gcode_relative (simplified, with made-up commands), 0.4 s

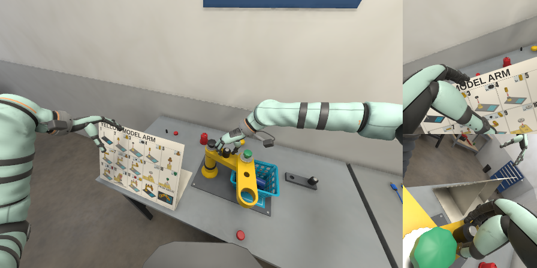R 443 -87 214, -2 2 -100, -1 100 2, 36, tips 12 15 104, 20 63 105, 5 64 105. L 419 309 309, -3 -42 -91, -100 9 0, 81, tips 13 10 103, 18 -89 104, 3 -90 105. Base. Head 2 40. Camera 115 3 631, 72 2 -70, 3 -100 0

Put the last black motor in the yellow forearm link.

T1 G91 G1 X0.6 Y-3.3 Z37.7 A0.0 B0.1 C-0.3 S46.1
T1 M100 (thumb) -0.2 -4.4 0.0
T1 M100 (index) 0.0 5.2 0.0
T1 M100 (middle) 0.0 4.6 0.1
